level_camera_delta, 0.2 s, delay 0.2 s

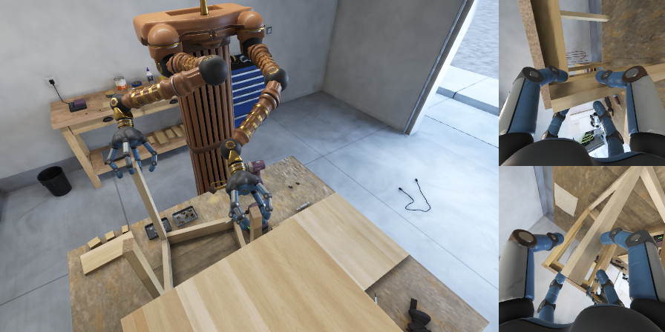R -472 689 753, 22 70 -68, 96 -1 29, 99, tips 0 -59 179, 60 0 179, 0 60 179, -60 0 179. L 5 707 519, 31 40 -86, -76 65 3, 77, tips 0 49 179, 49 0 179, 0 -48 179, -48 0 179. Camera 1225, -1 66 75, 100 2 0

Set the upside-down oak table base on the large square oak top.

R502515499500500500484t500510500i492500500m500492500r508500500 L503502495500500500487t500494500i494500500m500508500r508500500
